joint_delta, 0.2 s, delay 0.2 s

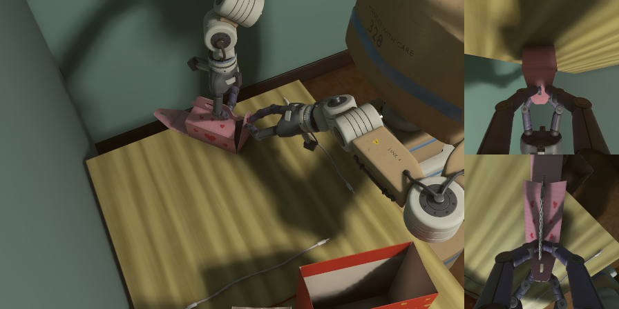R joints 121 -1 -118 68 -71 35 -58, 474 -103 105, 3 2 -100, -81 -59 -4, 0, tips 0 -8 145, 0 5 145. L joints 80 24 -85 118 -36 -41 11, 436 -48 104, 52 -69 -50, 80 60 0, 10, tips 0 13 146, 0 -13 147. Torso joints 375. Base. Camera 740 626 960, -21 -57 -80, -90 43 -7

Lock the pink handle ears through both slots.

R504507505513497497504500t500517491i500478487 Lt500500500i500500500 B500500500
